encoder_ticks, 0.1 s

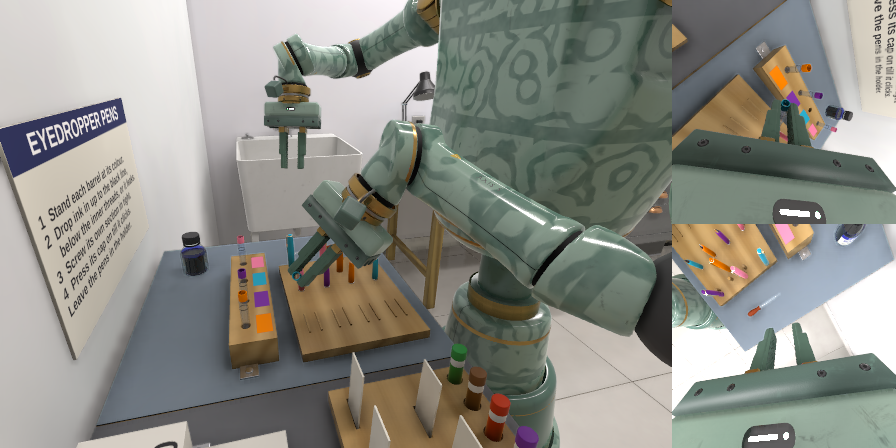R joints 39 70 -50 127 102 -92 8, 352 -270 183, 9 24 -97, 94 -35 1, 24. L joints 22 26 -60 123 30 -98 -41, 388 58 110, 61 -18 -77, 49 -68 54, 11. Torso joints 451. Base. Camera 451 496 367, -23 -89 -39, -97 25 0
2495,2841,1482,3495,3209,1005,2139,24,2293,2340,1367,3442,2392,929,1578,11,451,0,0,2048

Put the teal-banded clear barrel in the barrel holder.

2495,2842,1483,3495,3210,1006,2138,24,2363,2263,1270,3352,2262,899,1499,0,451,0,0,2048
